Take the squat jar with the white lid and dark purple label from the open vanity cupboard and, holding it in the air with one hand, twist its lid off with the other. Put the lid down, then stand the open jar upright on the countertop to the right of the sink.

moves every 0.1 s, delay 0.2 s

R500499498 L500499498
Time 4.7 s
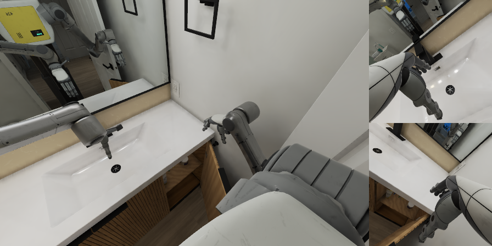C544 R538643376500600500435500576103t509490633i525612635m507613635r489613631e585638290 L411640355500600500565500424104t509510633i525388635m506387635r489387631e384557266

hold
Rr500489501
Rr499455493
Ri501500500r499437468
Rr500449443
Rr500478451
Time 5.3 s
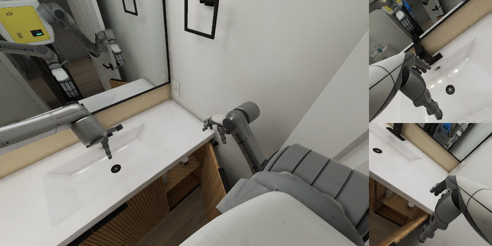C544 R538643376500600500435500576103t509490633i525612635m507613635r488579628e585638290 L411641355500600500565500424104t509510633i525388635m506387635r489387631e384557266

Rr501497475
Rr501500493
Rr501500498
Li499500500m500502500
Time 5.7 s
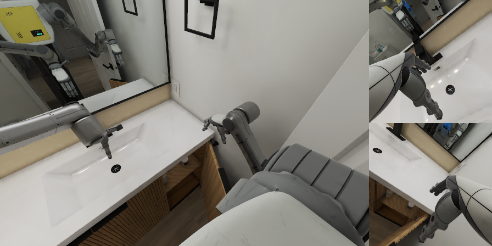C544 R538643376500600500435500576103t509490633i526612635m507613635r488543573e585638290 L411641355500600500565500424104t509510633i525388635m506387635r489387631e384557266

Li497500500m499521498r500511501
Li494500500m499547484r499545493
Li493500500m500557458r499563468
Lm501539455r500551443
Lm501516469r500522451
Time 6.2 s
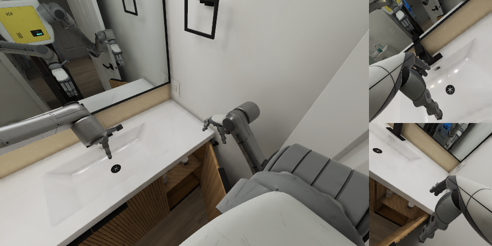C544 R538643376500600500435500576103t509490633i526612635m507613635r489543571e585638290 L412641355500600500565500424093t509510633i521388635m506414631r488406632e384557266

hold
Lm500501493r501500493
Rt500502501i500499500
R498502499502500502500t501506501i500496501m500496500 L501496497
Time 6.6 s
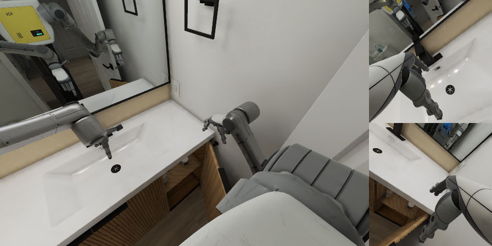C544 R538643376500600500435500576103t509490633i526612635m507613635r489543571e585638290 L412641355500600500565500424073t509510633i517389635m506453585r488457573e384557266

R496508500504501505500t501505501i500495501m500495500 L502492495500499499500
R495514501507502508500t500503500i500496500m500495500 L503487492500497498500
R494520503510504511500 L503483488499496498500
R495523503513506512500 L504480487499496498500
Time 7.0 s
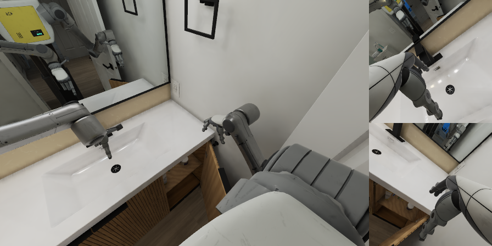C544 R537645376497600502435496576098t509494634i526608636m507609635r489543571e584639287 L412639354501600500565499424073t509510633i517389635m506453581r489457572e384556266

R498523501514507512500 L505479487499496497500
R501523499514508511500t499501500i500497500m500497500 L505479487499496497500
R501523498514509510500t500513502i499491501m500491500r500500497 L505479487499495497500
R499523497514509510500t500499500i500501500m500499500r500501500 L505479487499495498500
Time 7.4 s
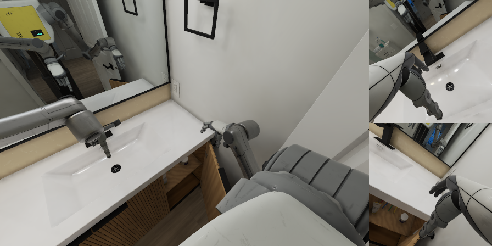C544 R535653379482597518443475578094t510496634i526606635m507607635r489543571e576643272 L414632350504600499570497428073t509510633i517389635m506453581r489457572e382552264

R496522496514508512500t500497499m500503500r500500501 L505479487499496497500
R495521495513507513500 L505479487499496497500
R495520494511508514500 L505479487499496497500
R495518494510509514500 L505479487499496498500
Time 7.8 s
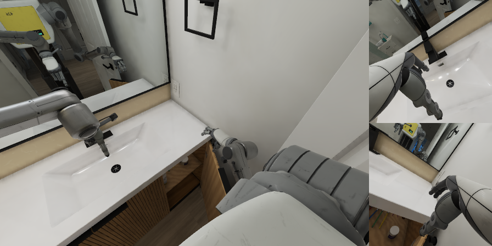C544 R534662379471588538458452577090t510498635i526605636m507604635r489544571e567645256 L416624345508600499574493433073t509510633i517389635m506453581r489457572e379547262

R495516494509510513500 L505479486499496497500
R493513493508510514500 L505479487499496497500
R489509492508508515500 L505480486499495497500
R489509490506507515500 L505480487499495497500
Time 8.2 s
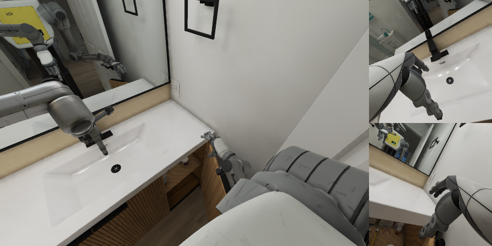C544 R531670378461574554478435573094t510496634i526606635m507606635r489543571e564644246 L418615341512599499577490437073t509510633i517389635m506453581r489457572e378542260

R493511487504507513500 L506479487499496497500
R495513484501508513500 L505479487499496498500
R496514480499508513500 L505479487499496498500
R493512477498508515500 L505479487500496497500
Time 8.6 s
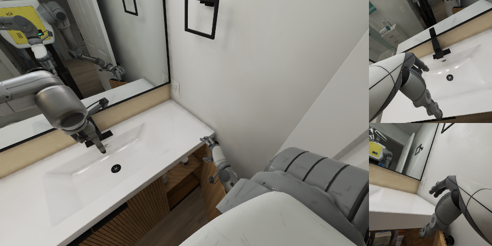C544 R527674375454560565501427568094t510496634i526606635m507606635r489543571e573640243 L421607336516599499581486443073t509510633i517389635m506453581r489457572e376537257

R489508475498507516500 L505480486500496497500
R487504476499506516500 L504481487499496497500
R487502478499505515500 L504482488499496497500
R490501482499504512500 L503485491500496498500
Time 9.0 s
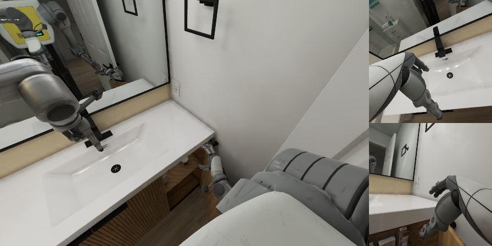C544 R524678366450552570524431568094t510496634i526606635m507606635r489543571e580637241 L423599331520598500584483448073t509510633i517389635m506453581r489457572e375533255

R493500487499503509500 L503490493
R496499493500502505500 L502494496
hold
hold
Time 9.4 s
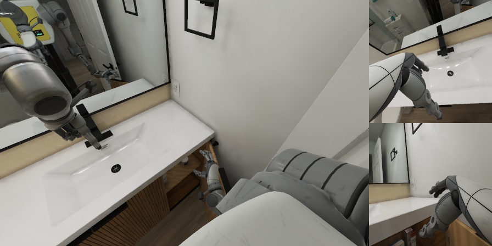C544 R520679359446543572540438567094t510496634i526606635m507606635r489543571e578637238 L424593327522597501586481452073t509510633i517389635m506453581r489457572e374530253

hold
L501499498
R501500499 L501500498
R501503498e499505500 L501503498e500505500
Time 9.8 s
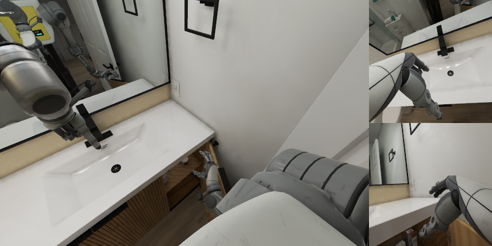C544 R520679359446542573542438567094t510496634i526606635m507606635r489543571e578637238 L424592327522597500586481452073t509510633i517389635m506453581r489457572e374529253

R500508499e498509500 L500508499e500510500
R500513499e498514500 L500512499e500515500
R500516499e499518500 L500516499e500518500
R500520499e499522500 L500521498e500522500
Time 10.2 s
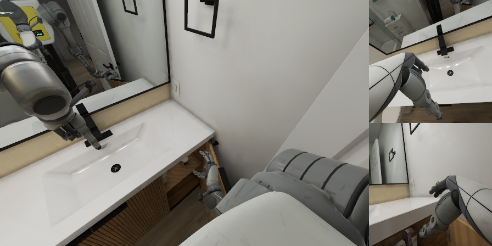C544 R520679359446542573542438567094t510496634i526606635m507606635r489543571e578637238 L425593327522598500586481452073t509510633i517389635m506453581r489457572e374530253

R500523499e500523501 L500523498e500524500
R500527499e500523504 L501526499e500525501
R500525499e500522503 L501524499e500524501
R501521499e499522501 L500521499e500522500
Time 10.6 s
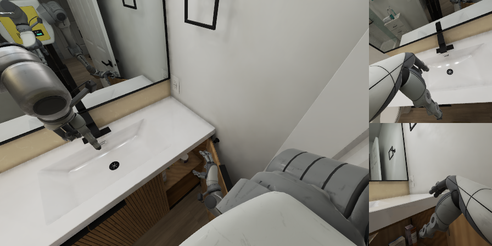C544 R520679359446542573541438567094t510496634i526606635m507606635r489543571e578637238 L424593327522598500586481452073t509510633i517389635m506453581r489457572e374530253

R501521499e499522500 L500521499e500522500
R500522499e499522500 L500522498e500523500
R500520499e499522500 L500521498e500523500
R500520499e499522500 L500521499e500522500
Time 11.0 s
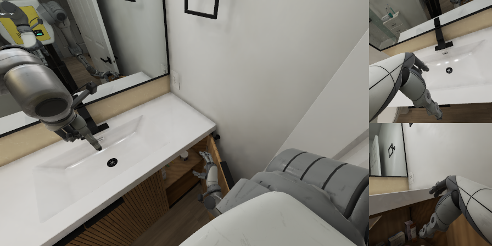C544 R520681359446542573542438567094t510496634i526606635m507606635r489543571e578637239 L425594327522597500586481452073t509510633i517389635m506453581r489457572e374530253

R500520499e499522499 L501520499e500522500
R500521499e499523500 L501521499e500523500
R501522499e500523501 L500522498e500524500
R501521499e500522500 L500521498e500523500
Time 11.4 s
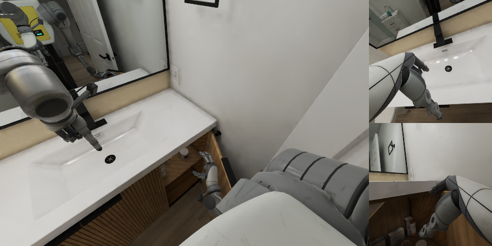C544 R520681359446542573541438567094t510496634i526606635m507606635r489543571e578637239 L425594327522597500586481452073t509510633i517389635m506453581r489457572e374531254

R500520499e499522500 L500520499e500522500
R500521499e499522500 L500521499e500522500
R500521499e499522500 L501521499e500522500
R500521499e499522501 L501521499e500523500
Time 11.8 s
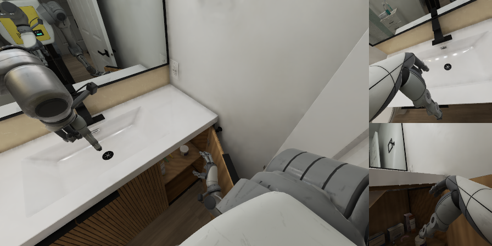C544 R520680359446542573541438567094t510496634i526606635m507606635r489543571e578637239 L425594327522597500586481452073t509510633i517389635m506453581r489457572e374531254

R500520499e499522500 L500520499e500522500
R500521499e499522500 L500521498e500522500
R500520499e499522500 L500519498e500521500
R500520500e499522500 L500520499e500522500
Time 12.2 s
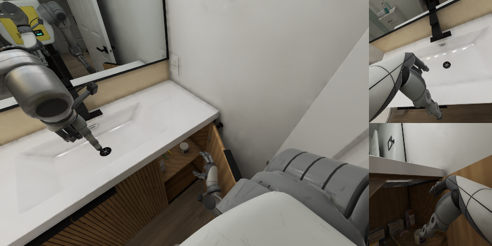C544 R520681359446542573542438567094t510496634i526606635m507606635r489543571e578637239 L425594327522597500586481452073t509510633i517389635m506453581r489457572e374531254

R500521500e499522501 L500521499e500523500
R500521499e499522500 L501521499e500523501
R501521499e500522500 L501521499e500522500
R501521499e500522500 L500521499e500523500
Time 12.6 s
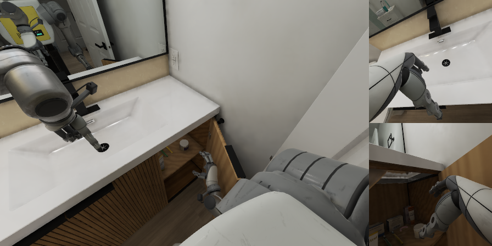C544 R519680359446542573542438567094t510496634i526606635m507606635r489543571e578637239 L424594327522597500586481452073t509510633i517389635m506453581r489457572e374531254

R500520499e499522500 L500520499e500522500
R500520499e499522499 L500520499e500521500
R500520499e499522499 L500520499e500522500
R500518500e499522498 L500518499e500521500
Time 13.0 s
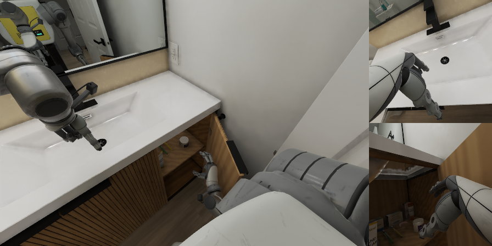C544 R520680359446542573542438567094t510496634i526606635m507606635r489543571e578637239 L425594327522597500586481452073t509510633i517389635m506453581r489457572e374531254

R500513500e498520497 L500513499e500518500
R500509499e499514498 L501509498
R500505499e499507499 L501505498
Re499502501
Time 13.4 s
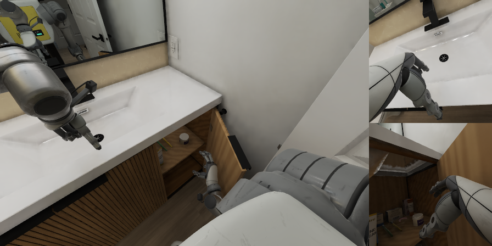C544 R520679359446542573542438567094t510496634i526606635m507606635r489543571e578637238 L424593327522598500586481452073t509510633i517389635m506453581r489457572e374530253

hold
hold
hold
hold
R500502503499501501500
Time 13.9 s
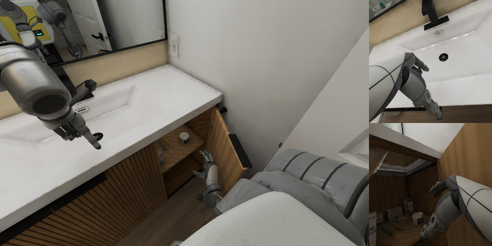C544 R519679359446542573542438567094t510496634i526606635m507606635r489543571e578637238 L425592327522597500586481452073t509510633i517389635m506453581r489457572e374530253

R498508510497502503500
R495515520495504506500
R493523531493506510500
R491528538492508512500
R490529540492509513500
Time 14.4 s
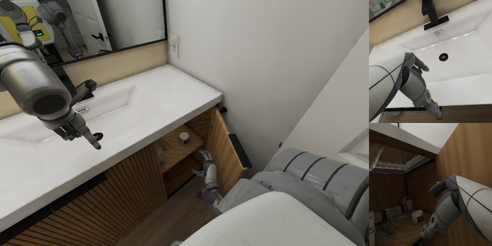C544 R519682363446543573546443568094t510496634i526606635m506606635r489543571e573639241 L425592327522598500586481452073t509510633i517389635m506453581r489457572e374530254

R490528539492509513500 L500499499
R491527540493509513500
R493525541493509513500
R494522544493509513500
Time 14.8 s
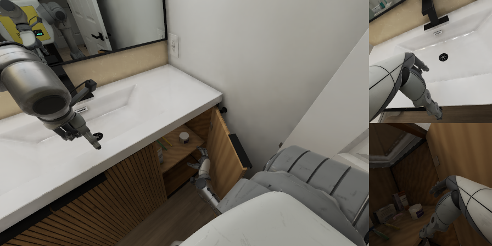C544 R515694380446540574563460567094t510496634i526606635m506606635r489543571e560646255 L425592327522598500586481452073t509510633i517389635m506453581r489457572e374530253

R496518544493509513500
R497514542494508512500
R498511534495507510500
R499507524497505506500
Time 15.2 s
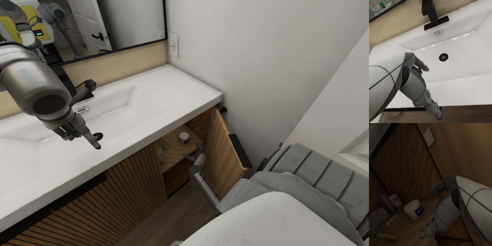C544 R512703398448536577576479561094t510496634i526606635m506606635r489543571e549648274 L425592327522598500586481452073t509510633i517389635m506453581r489457572e374530253

R499504514498503503500
hold
hold
hold
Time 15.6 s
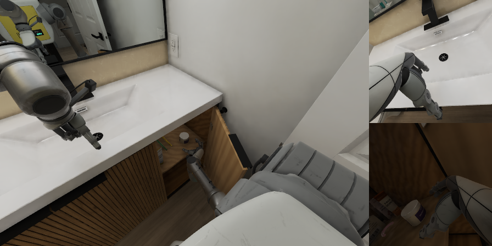C544 R511706409449534579582491556094t510496634i526606635m506606635r489543571e543647285 L425592327522598500586481452073t509510633i517389635m506453581r489457572e374529253

R500499500i500499500m500499500
R497500504t501504500i500496500m500497500
R494501509t500508501i500496501m500496500r500500499
R489502515t500499500i500499500m500499500r500501500
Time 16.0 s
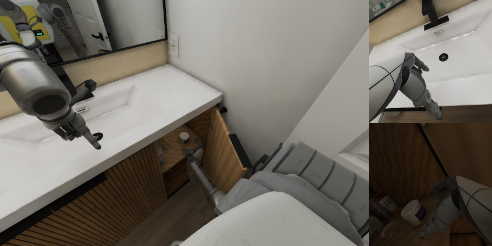C544 R511707409450535579582491556094t510496634i526606635m506606635r489543571e543647286 L425592327522598500586481452073t509510633i517389635m506453581r489457572e374529253

R487504519t500500499m500499500r500500501
R485504521t500510500i500495500m500494500r500500499
R486504520t500499500i500500499m501500500r500499500
R488502518t500497500i500501500m500502500
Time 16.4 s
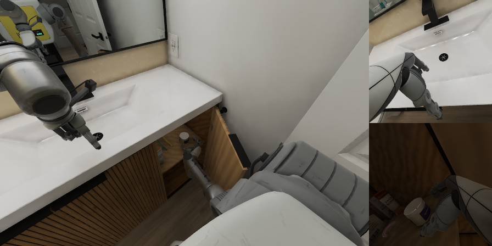C544 R507708415450534579582491556088t510499634i526603636m506603635r489544571e539646294 L425592327522598500586481452073t509510633i517389635m506453581r489457572e374530253

R490501514r500500501
R493500510m500501500
R495500505
R498500502
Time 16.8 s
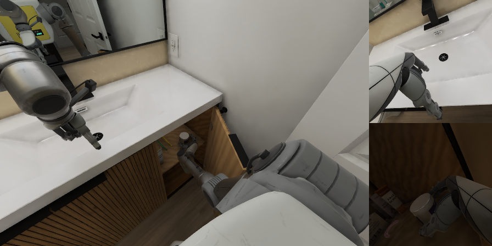C544 R502710423450534579582491556087t510499634i526603636m507603635r489543571e533641306 L425592327522598500586481452073t509510633i517389635m506453581r489457572e375529253

hold
hold
hold
R500499499t500502500i500498500m500497500
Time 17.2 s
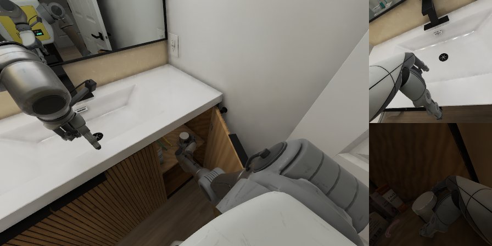C544 R501710424450534579582491556087t510499634i526603636m507603635r489543572e531640310 L425592327522598500586481452073t509510633i517389635m506453581r489457572e374529253

R500501499t500502500i500499500m500498500
R500503499t500514501i500493501m500493500r500500498
R500505498t500501500i500499500m500499500r500500499
R500504499t500505500i500498500m500497500
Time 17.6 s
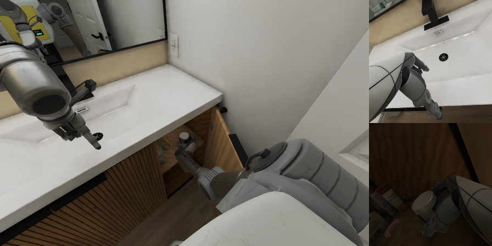C544 R501711424450535579582491556083t510501634i526601636m507600635r489543572e530639311 L425592327522598500586481452073t509510633i517389635m506453581r489457572e374529253

R500498499t499495499i500501499m500502500r500500501
hold
hold
hold
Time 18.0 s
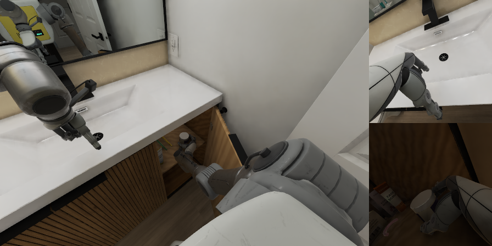C544 R501712425450535579582490556077t511505634i526599635m507598635r489543571e529638314 L425592327522597500586481452073t509510633i517389635m506453581r489457572e375529253

R501498498
hold
Ri500498500m500499500
Rt500502500
R501497498t500508501i500495501m500496500r500500499
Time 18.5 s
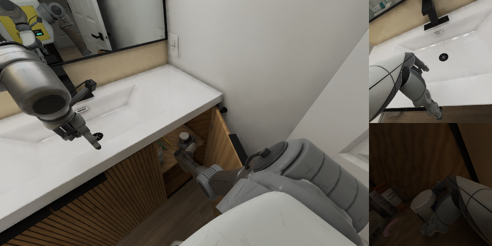C544 R501712425450535579582491556080t511502634i526599635m507599635r489543571e529638313 L425592327522597500586481452073t509510633i517389635m506453581r489457572e375529253

Rt501519500i499491501m500491499r500500497
Rt502530497i499485500m500485498r500500497
R499497499t502534494i499483499m500484498r500500497
Rt501531494i499483499r500500497
R499495499t502536491i498476497m499480496r500500497
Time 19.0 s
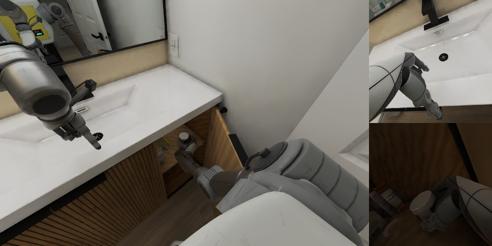C544 R501712424450535579582491556063t513514635i525594636m507592635r489543569e530639312 L425592327522598500586481452073t509510633i517389635m506453581r489457572e374529253

R500492499t503537491i498475497m499479496r500501497
R500490499t503537490r500501497
R501489499t503538490i499477497m500482496r500501497
R500491499t503539490i499478497r500501497
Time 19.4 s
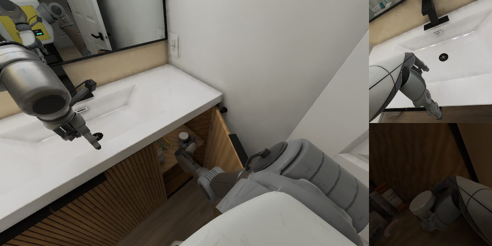C544 R501711424450535579582491556061t512514635i525592636m507590635r489544565e531640310 L425592327522597500586481452073t509510633i517389635m506453581r489457572e375529253

R500494499501500501500t503539490
Rt503539490r500501498
Rt503539490r500502499
Rt503539490
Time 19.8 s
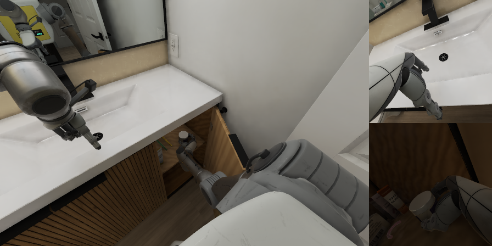C544 R501708424450534579582491556060t512513634i526591636m507589635r489545561e532641307 L425592327522598500586481452073t509510633i517389635m506453581r489457572e374529253

Rt503539490
R501497498t503539490
R501496498t503539490
Rt503539490
R500497499500500500500t503539490
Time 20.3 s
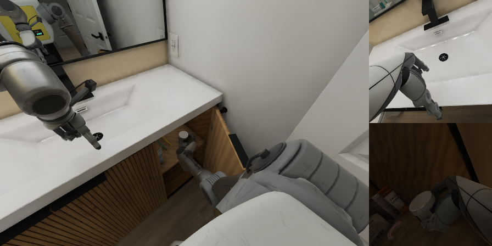C544 R501708424450534579582491556060t512513634i526591636m507589635r489547560e532641307 L425592327522598500586481452073t509510633i517389635m506453581r489457572e374529253

Rt503539490
Rt503539490
R501497497t503539490 L500499499500499500500t501496501i500502501
R505497490t503539490 L500499498499496499500t501493501i499505501
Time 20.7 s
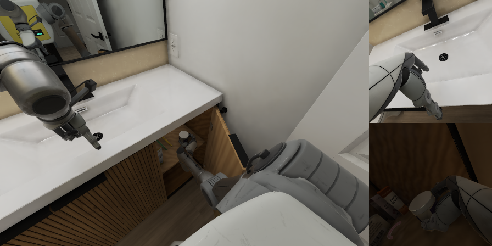C544 R501708424450534579582491556060t512513634i526591636m507589635r489547560e533641306 L425592327522598500586481452073t509510633i517389635m506453581r489457572e374529253

R512496480t503539490 L501499498498492498500
R520494466500499500500t503539490 L501498498497488498500t501496500i500505500
R523490455500498500500t503539490 L501498498497484497500t500497500
R518485449501496500500t503539490 L501498498496482496500t500497500i500503500
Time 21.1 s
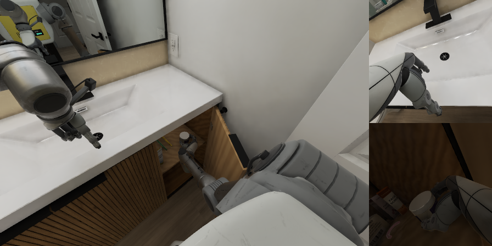C544 R504707420450535579582491556060t512513634i526591636m507589635r489547560e535644300 L425592327524597500588479457064t510504634i516394636m506453581r489457572e375530254

R509481447501493501500t503539490 L500499498496482496500t500497500i500503500m500500499
R502479447501491501500t503539490 L500499498496483496500t500484501i500516501m500500497r500499498
R500477447501490500500t503539490 L500499498497482495500t500499500i500501500m501500500r501500500
R499476447501490500500t503539490 L501499498497482495500t500492500i500507500m500500499r500500499
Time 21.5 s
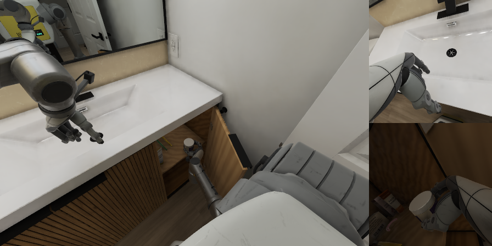C544 R510703401446535576579492560060t512513634i526591636m507589635r489547560e543648274 L425592327528596501594472481058t510500634i516399636m506453581r489457572e377530257

R499476447501490500500t503539490 L501499498498482495500t499507499i500492499m500500501r500500501
R499476449501489499500t503539490 L501499498498483495500
R499475450501489497500t503539490 L501499497498483495500t499506499
R499476453501490496500t504539490 L501499497499484495500
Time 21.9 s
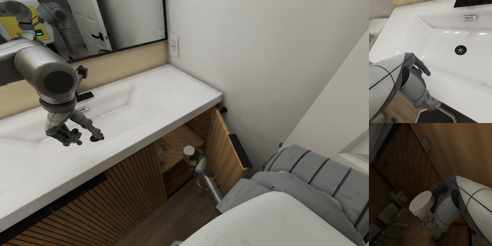C544 R510694379437536569571491570060t512513634i526591636m507589635r489547560e556646252 L426592327534594505594465506047t511493635i516406636m507453579r489457571e378532259

R500479459501491496500t504539490 L501499498499486495500
R499484470501493497500t504539490 L500499498500490496500
R499490480501495499500t504539491m499482496 L500500499500493498500
R499495490t504539491
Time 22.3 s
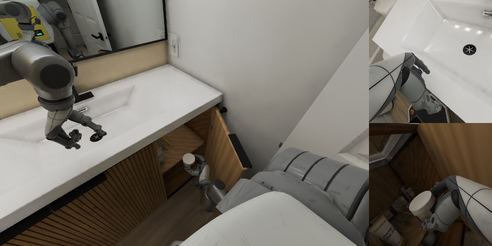C544 R510685360431540561561487578060t512513634i526591636m507589635r489547560e573639240 L426591326539591512587459528056t511499634i516399636m507453580r489456571e378535260

Rt504539490
Rt504539490
Rt504539490 L500499498
Rt504539490
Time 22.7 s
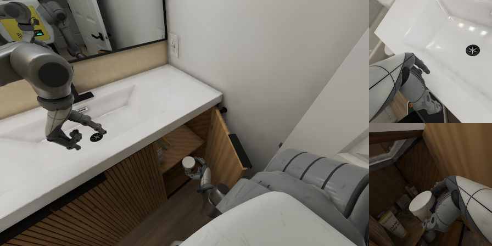C544 R509682355429540558558485580060t512513634i526591636m507589635r489547560e576637237 L426591326540591514584458533056t511499634i516399636m507453580r489456571e378535260

R500496500t504539490e500497502 L500496498e500498500
R500491500t504539490e500493502 L500491499e500493500
R500485499t504539490e500487501 L500486499e500487501
R501481499t504539490e500482501 L501481499e500482501
R501476499t504539491e501478502 L501476499e500478500
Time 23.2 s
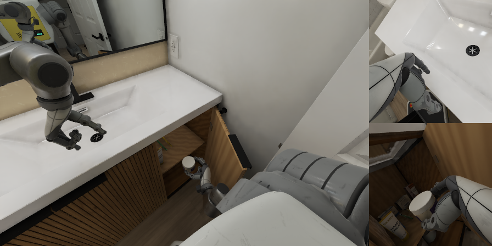C544 R509682355429540558558485580060t512513634i526591636m507589635r489547560e577637237 L426591326540591514584458533056t511499634i516399636m507453580r489456571e378535259

R500472499t504539491e504477503 L500472499e500476500
R500471499t504539490e506477503 L500472498e500476500
R500474499t504539490e503478502 L500475498e500477500
R500477499t504539490e500479501 L500477499e500478500
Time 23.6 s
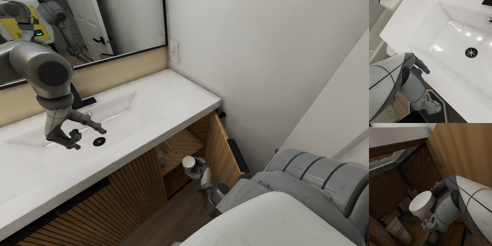C544 R510681355429540558558485580060t512513634i526591636m507589635r489547560e577637237 L426590326540591514584458533056t511499634i516399636m507453580r489456571e378535259

R500478499t504539491e500479501 L500477499e500479500
R500478499t504539491e499479501 L500478499e500480500
R500477499t504539491e500479501 L500478499e500479500
R500478499t504539490e500479501 L500479499e500479500
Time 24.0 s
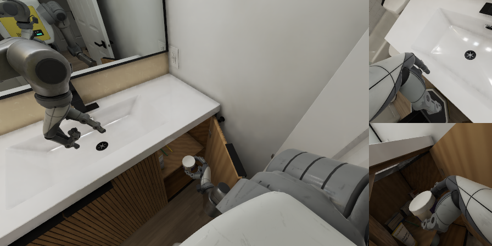C544 R509680355429540558558485580060t512513634i526591636m507589635r489547560e578637237 L426589326540591514584458533056t511499634i516399636m507453580r489456571e378534259

R500477499t504539490e500479502 L500477498e500479500
R500478499t504539491e499479501 L500478498e500479500
R500477499t504539491i497478497e500479501 L500477499e500479500
R500479499t504539491e499479501 L500479499e500480501
